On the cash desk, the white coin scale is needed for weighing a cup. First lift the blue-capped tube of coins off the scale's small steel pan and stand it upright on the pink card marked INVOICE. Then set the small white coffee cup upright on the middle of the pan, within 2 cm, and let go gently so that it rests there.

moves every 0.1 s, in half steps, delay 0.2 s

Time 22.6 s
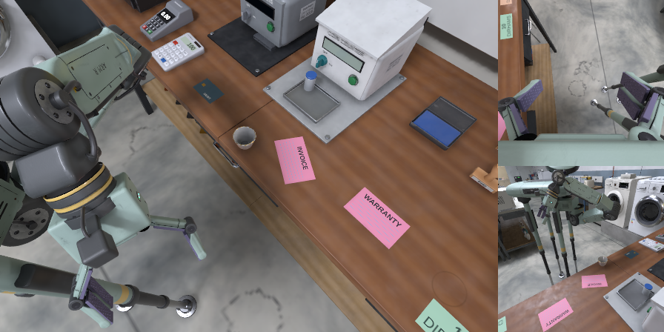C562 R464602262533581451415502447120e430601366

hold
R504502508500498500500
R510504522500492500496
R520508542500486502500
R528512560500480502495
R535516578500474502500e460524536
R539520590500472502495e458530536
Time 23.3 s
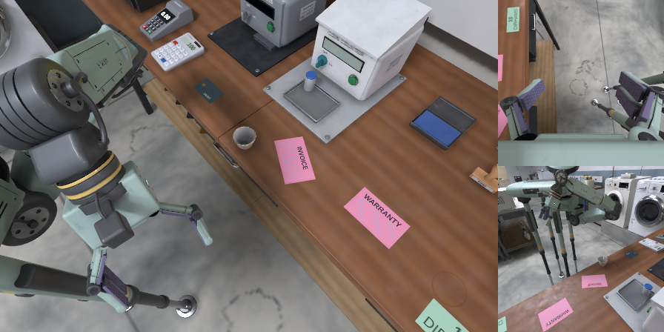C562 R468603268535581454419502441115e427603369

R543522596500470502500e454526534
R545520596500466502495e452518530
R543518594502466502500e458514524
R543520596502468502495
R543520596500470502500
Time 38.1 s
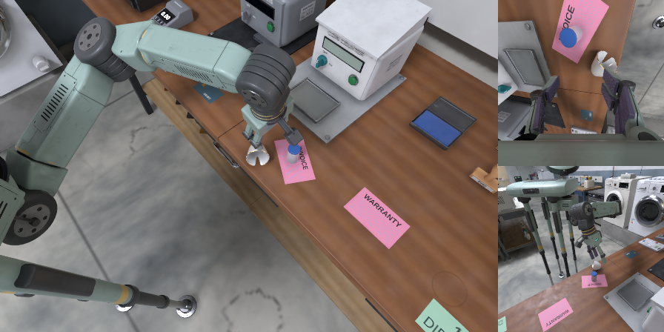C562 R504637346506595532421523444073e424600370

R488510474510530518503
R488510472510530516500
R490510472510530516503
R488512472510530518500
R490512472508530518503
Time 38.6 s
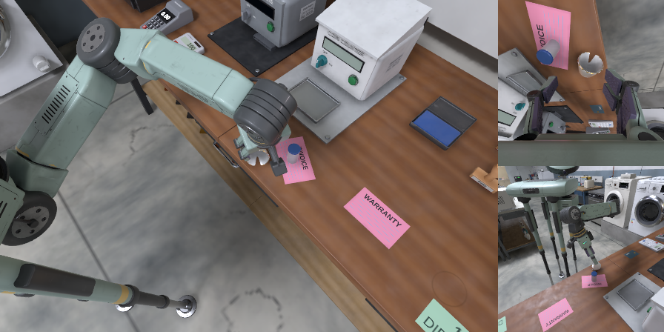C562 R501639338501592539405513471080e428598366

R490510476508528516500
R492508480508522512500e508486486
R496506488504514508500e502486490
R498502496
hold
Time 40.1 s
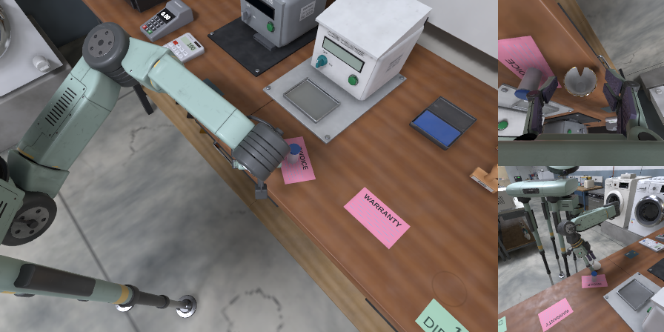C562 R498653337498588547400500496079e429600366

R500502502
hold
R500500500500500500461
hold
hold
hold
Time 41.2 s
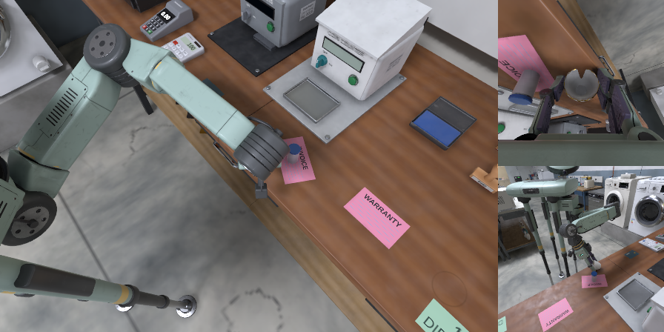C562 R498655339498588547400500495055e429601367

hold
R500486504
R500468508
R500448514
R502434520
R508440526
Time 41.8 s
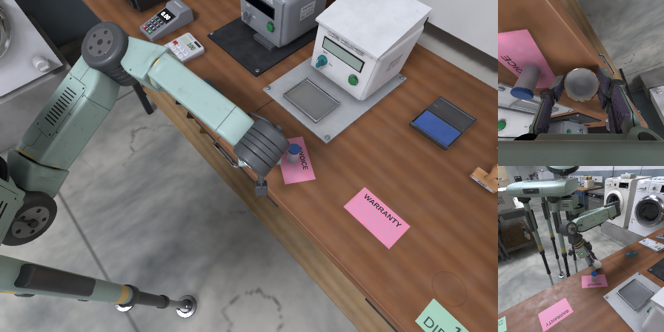C562 R498652340498588547400500495054e428600367

R516458530498496498500
R518476530492488490500
R518486528486480482500
R520494524484478480500
R522498524484476480500
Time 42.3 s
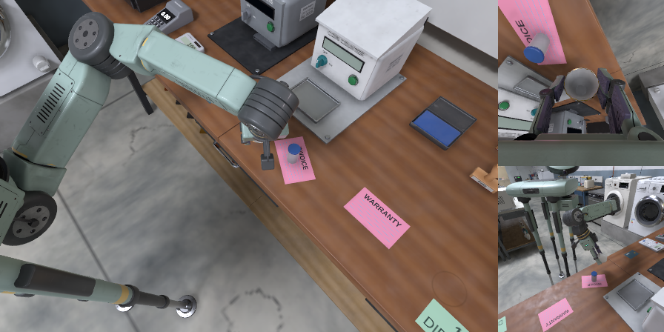C562 R500639346498589545400501493054e425595366

R522500524484476478500
R520500526482476478500
R520500526482476480500
R522502524482476480500
R520500524484478480500
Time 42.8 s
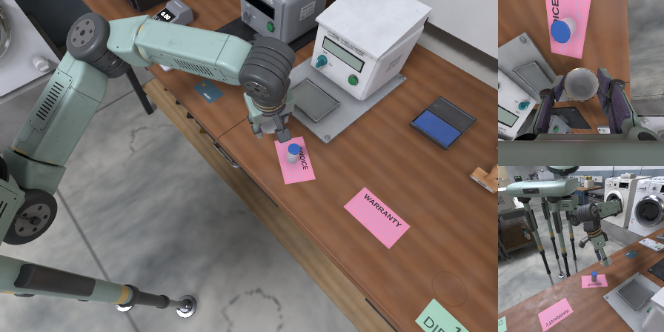C562 R506638353508595529407518467054e421599371

R520500524484478480500e484526518
R522500524482476480500
R522500524482476480500
R520498524484476478500
R520500524484476478500
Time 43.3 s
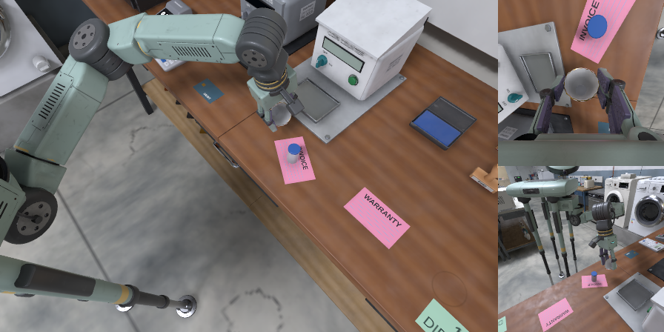C562 R512638360520597516421526444054e417605376

R522500524482476480500
R522500526482476480500
R520500524484478480500
R520500524484478480500
R522498526482476480500
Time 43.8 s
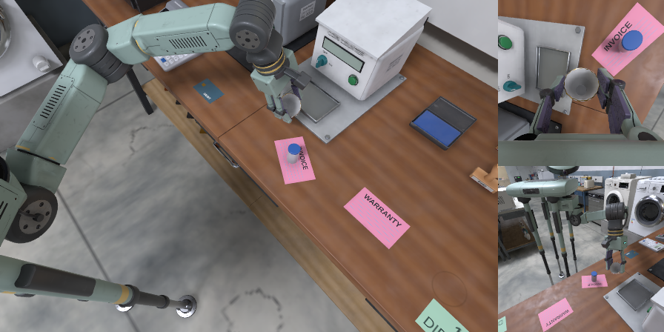C562 R518638367536593507443528423054e412611380

R522498526482476478500
R520498526484476478500
R520500526484476480500
R522500524482476480500
R522500526482476478500
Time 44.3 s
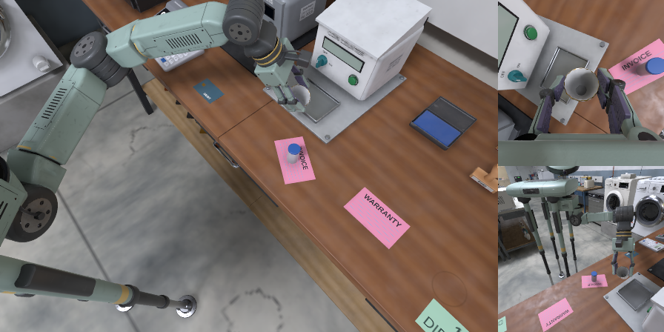C562 R524638374553585502467523409054e408618383

R520498526484476478500
R520498524484476480500
R520498524482476480500
R520500526482478480500e496538504
R520506528488482484500e500532502
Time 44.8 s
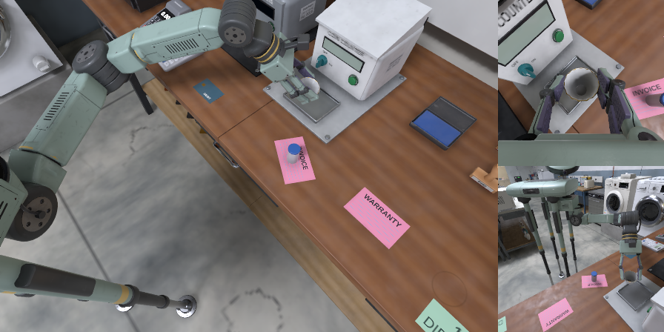C562 R530638381567574503492511401054e405625385

R520514526492488490500
R514522516496494494500
R508526508
R502516504
hold
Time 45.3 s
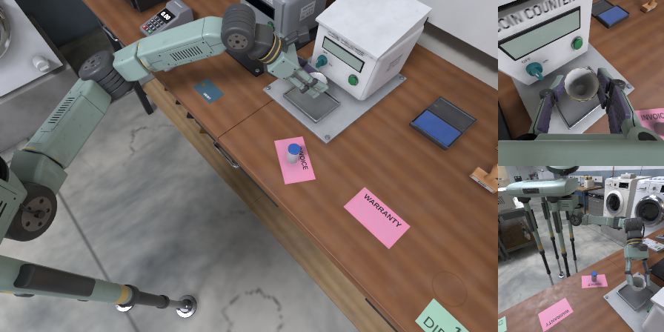C562 R535640387575566505507500400054e405632386

hold
hold
R500508498
R500516498
R500520500
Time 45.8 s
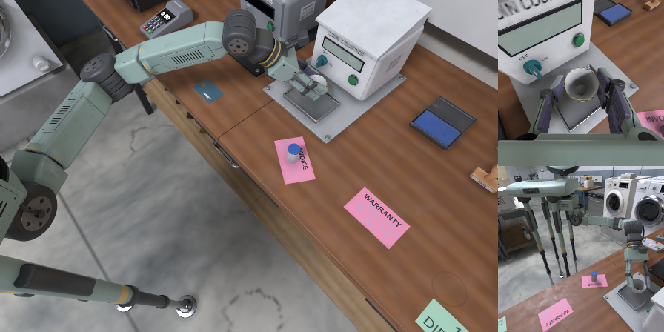C562 R535643388575565506507500400054e404634386

R500520500
R500516500
R500514500
hold
hold
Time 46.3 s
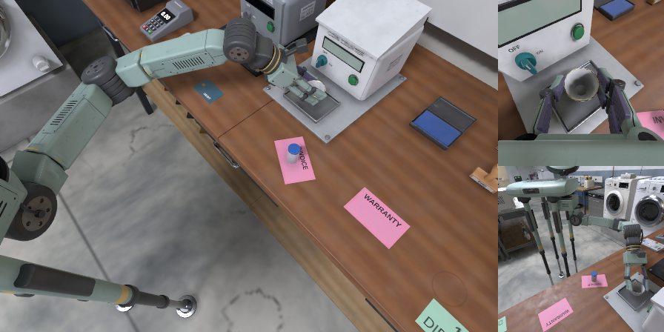C562 R535647387576565506507500400054e404636386

hold
R500500500500500500520
hold
hold
hold
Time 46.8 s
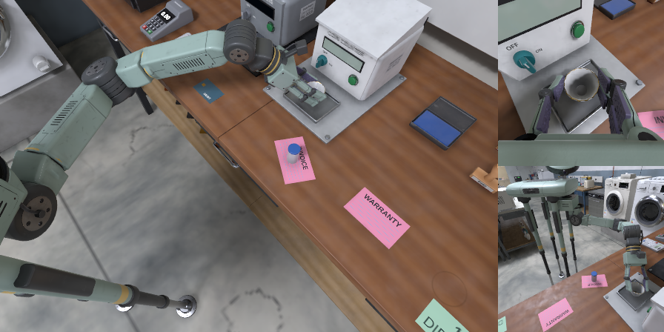C562 R535648387575565506507500400056e403637386

hold
hold
R496494500
R486484500
R472468498500500500509
R460450496
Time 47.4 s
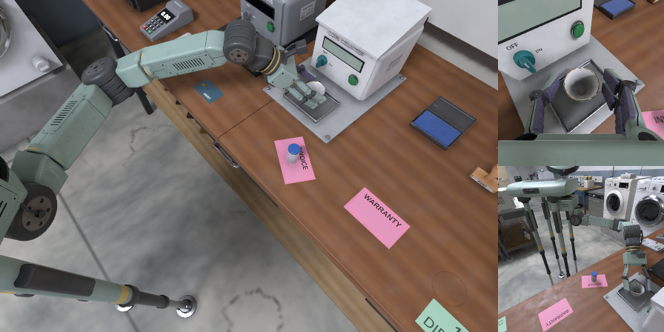C562 R535648387575565506507500400074e403636386

R454432498500500500516
R454420496
R458418496500500502509
R466422498
R478440498500500500505
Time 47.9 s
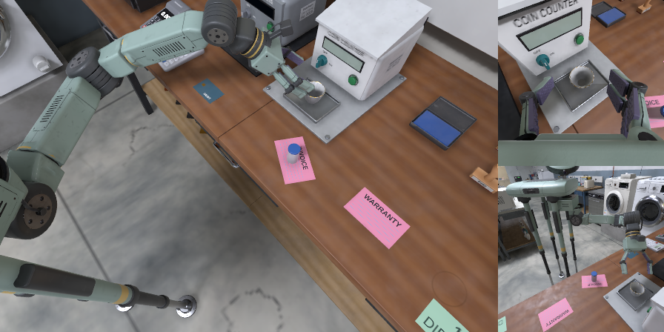C562 R525633387576565506507500400092e396629388

R486462500
R492478500
R496490500
hold
hold
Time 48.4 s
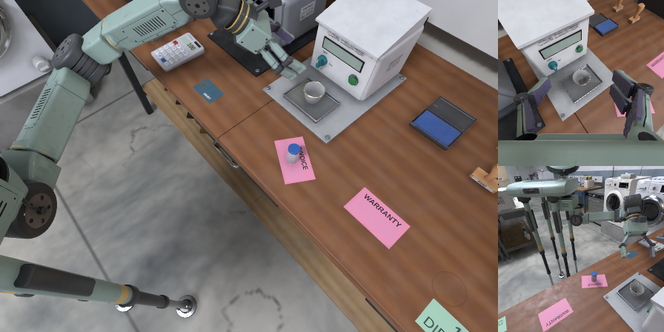C562 R519618386575565506508500400100e393622388

hold
hold
hold
hold
hold
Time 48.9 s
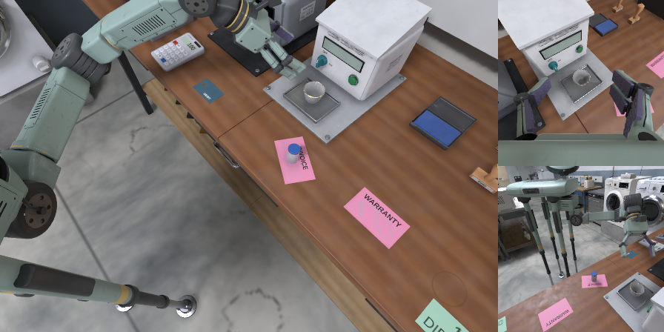C562 R518618386575565506508500400100e393621388

hold
hold
hold
hold
hold
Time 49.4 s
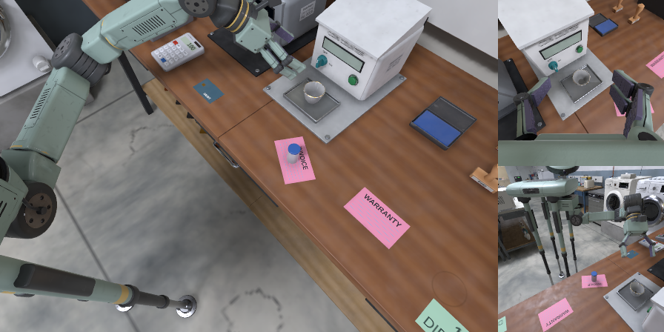C562 R518618386575565506508500400100e393621388

done
